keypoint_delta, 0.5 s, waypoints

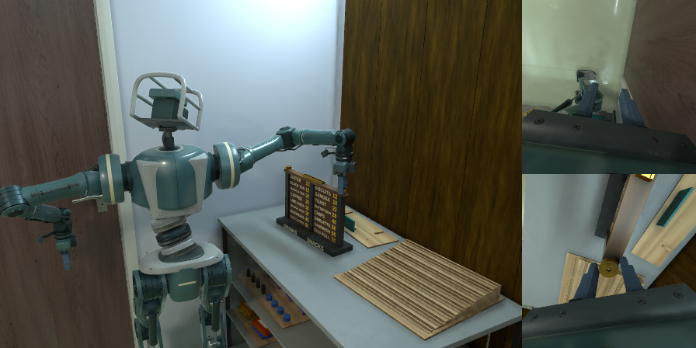R 311 642 1700, 0 100 0, 43 0 90, 36. L -773 911 1616, -1 100 0, -32 -1 95, 36. Base. Camera 918, 0 32 95, 100 1 0

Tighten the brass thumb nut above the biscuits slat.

R500500500558500502442500501 L500500500
